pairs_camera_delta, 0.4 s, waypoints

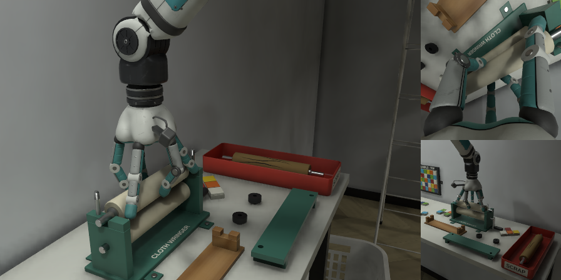R -106 81 704, 1 95 32, -89 -14 44, 39, tips 0 -27 146, 95 -31 143, 16 23 146, -16 23 146, -98 -32 141. Camera 409, 0 -95 -32

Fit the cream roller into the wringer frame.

position x=+0 y=+5 z=+1 rotation rx=+0.0 ry=+0.0 rz=+0.0 grip=-15 thumb thumb_x=+0 thumb_y=+22 thumb_z=-12 index index_x=+5 index_y=-1 index_z=-3 middle middle_x=-6 middle_y=-18 middle_z=-9 ring ring_x=+6 ring_y=-17 ring_z=-8 little little_x=-1 little_y=-1 little_z=-1
